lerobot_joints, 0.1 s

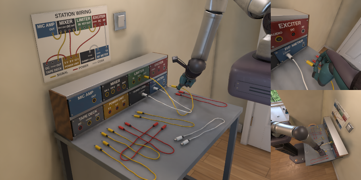R joints 36 73 10 99 21 -38 21, 540 -253 63, 41 14 -90, 32 -95 0, 0, tips 17 38 106, 19 52 108, 7 46 62, -10 43 55, -22 42 50. Torso joints 849. Base. Camera -76 785 594, 61 -68 -41, -76 -65 -3
{"j1.pos": 36.4, "j2.pos": 73.2, "j3.pos": 10.2, "j4.pos": 98.6, "j5.pos": 20.5, "j6.pos": -38.1, "j7.pos": 21.1, "grip.pos": 0, "thumb_x.pos": 17.4, "thumb_y.pos": 38.3, "thumb_z.pos": 106.4, "index_x.pos": 19.2, "index_y.pos": 51.6, "index_z.pos": 107.8, "middle_x.pos": 6.8, "middle_y.pos": 45.6, "middle_z.pos": 61.7, "ring_x.pos": -10.1, "ring_y.pos": 43.3, "ring_z.pos": 55.2, "little_x.pos": -22.1, "little_y.pos": 42.4, "little_z.pos": 50.1, "t1.pos": 849.1, "forward.pos": 0.0, "left.pos": 0.0, "turn_left.pos": 0.0}

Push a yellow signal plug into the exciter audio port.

{"j1.pos": 26.6, "j2.pos": 62.4, "j3.pos": 6.0, "j4.pos": 102.0, "j5.pos": 48.0, "j6.pos": -33.8, "j7.pos": 12.7, "grip.pos": 0, "thumb_x.pos": 19.9, "thumb_y.pos": 55.3, "thumb_z.pos": 95.4, "index_x.pos": 22.6, "index_y.pos": 36.6, "index_z.pos": 96.8, "middle_x.pos": 6.8, "middle_y.pos": 45.4, "middle_z.pos": 62.5, "ring_x.pos": -10.2, "ring_y.pos": 43.1, "ring_z.pos": 55.2, "little_x.pos": -21.6, "little_y.pos": 42.0, "little_z.pos": 50.5, "t1.pos": 848.6, "forward.pos": 0.0, "left.pos": 0.0, "turn_left.pos": 0.0}
